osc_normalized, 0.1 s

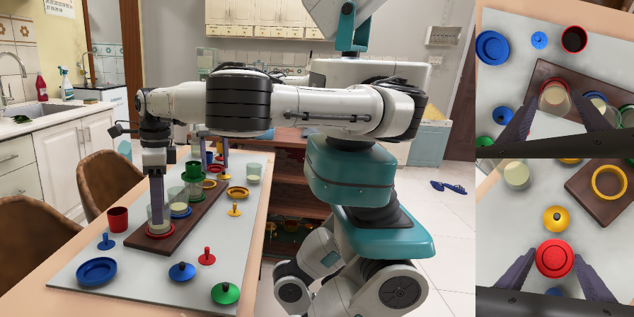R 436 -306 29, -11 24 -97, 90 43 0, 75. L 513 164 82, 0 0 -100, 26 -97 0, 70. Base. Camera 300 789 439, 4 -95 -32, -100 -6 4

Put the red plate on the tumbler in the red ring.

[0.000, 0.000, 0.027, 0.000, 0.002, -0.014, -0.08, -0.001, 0.000, 0.017, 0.000, 0.000, 0.000, -0.09, 0.000, 0.000, 0.000]
